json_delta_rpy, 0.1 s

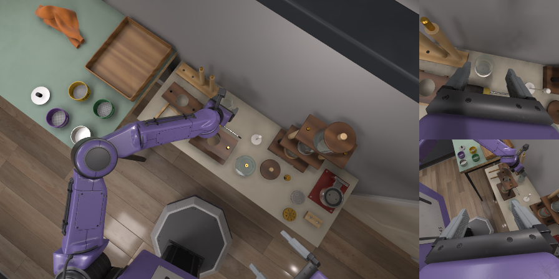R 328 -123 1214, 23 70 -67, 94 -33 -2, 94. L 693 149 895, 62 -9 -78, -14 -99 1, 78. Base. Camera 428 89 1794, 13 6 -99, 45 -89 0

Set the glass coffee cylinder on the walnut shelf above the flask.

{"left": {"position": {"x": 1.7, "y": 0.4, "z": -0.6}}}
